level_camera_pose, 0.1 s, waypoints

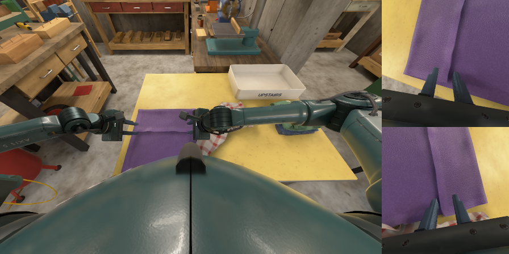R -3 455 322, -42 80 42, -1 -47 88, 29. L -241 455 318, 41 80 43, 1 47 -88, 29. Base. Head 0 54. Camera 1323, 0 81 58, 100 0 0
R499614331458580542499453588029 L440614330541580543501547412029 B500500500 E500500

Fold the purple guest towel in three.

R500610327460583538499458591029 L439610326540583539501542409029 E500496
